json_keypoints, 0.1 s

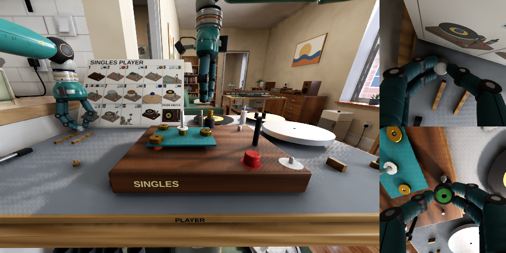R 542 -43 147, 0 1 -100, 97 -25 0, 24, tips 0 -21 145, 12 20 146, -12 21 147. L 631 398 37, 0 -1 -100, 25 -97 1, 12, tips 0 14 145, 12 -15 146, -12 -15 146. Base. Head 0 19. Camera 192 0 178, 95 0 -32, 0 -100 0
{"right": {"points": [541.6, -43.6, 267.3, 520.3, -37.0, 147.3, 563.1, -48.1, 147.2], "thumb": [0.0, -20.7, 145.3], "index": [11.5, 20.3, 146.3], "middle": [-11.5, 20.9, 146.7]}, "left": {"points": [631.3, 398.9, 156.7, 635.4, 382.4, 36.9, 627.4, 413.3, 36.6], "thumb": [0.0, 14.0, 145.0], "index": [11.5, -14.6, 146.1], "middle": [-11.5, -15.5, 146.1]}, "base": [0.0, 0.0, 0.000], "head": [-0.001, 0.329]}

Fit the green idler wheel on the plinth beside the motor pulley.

{"right": {"points": [544.6, -35.6, 251.3, 530.6, -30.9, 131.3, 558.7, -38.2, 131.2], "thumb": [0.0, -13.3, 143.1], "index": [11.5, 15.0, 145.0], "middle": [-11.5, 14.0, 144.7]}, "left": {"points": [631.6, 399.1, 156.4, 634.3, 388.4, 36.5, 629.3, 407.7, 36.4], "thumb": [0.0, 1.7, 139.9], "index": [11.5, -5.6, 142.5], "middle": [-11.5, -4.0, 141.5]}}
